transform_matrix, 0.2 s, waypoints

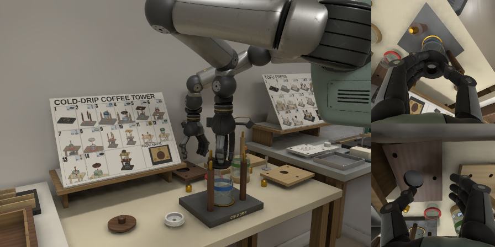R 662 -169 91, 0 0 -100, -33 -95 0, 70, tips 0 -45 145, 23 42 147, 0 43 147, -23 42 147. L 405 40 175, 0 1 -100, -31 95 1, 28, tips 0 21 144, 23 -18 145, 0 -25 147, -23 -24 147. Base. Camera -13 815 466, 58 -79 -20, -81 -59 -1
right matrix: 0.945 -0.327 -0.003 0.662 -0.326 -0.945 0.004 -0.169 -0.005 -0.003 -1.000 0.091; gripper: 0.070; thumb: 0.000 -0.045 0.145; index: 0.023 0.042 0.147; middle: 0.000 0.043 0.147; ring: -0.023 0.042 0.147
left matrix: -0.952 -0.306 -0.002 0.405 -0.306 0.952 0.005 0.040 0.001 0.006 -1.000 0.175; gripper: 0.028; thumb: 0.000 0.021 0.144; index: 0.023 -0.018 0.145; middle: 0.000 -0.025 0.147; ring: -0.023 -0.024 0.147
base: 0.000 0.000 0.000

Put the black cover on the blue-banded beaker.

right matrix: 0.945 -0.327 -0.002 0.662 -0.327 -0.945 0.004 -0.168 -0.003 -0.003 -1.000 0.091; gripper: 0.069; thumb: 0.000 -0.044 0.145; ring: -0.023 0.043 0.147
left matrix: -0.952 -0.305 0.001 0.406 -0.305 0.952 0.001 0.041 -0.001 0.000 -1.000 0.144; gripper: 0.014; thumb: 0.000 0.013 0.142; middle: 0.000 -0.019 0.146; ring: -0.023 -0.018 0.145
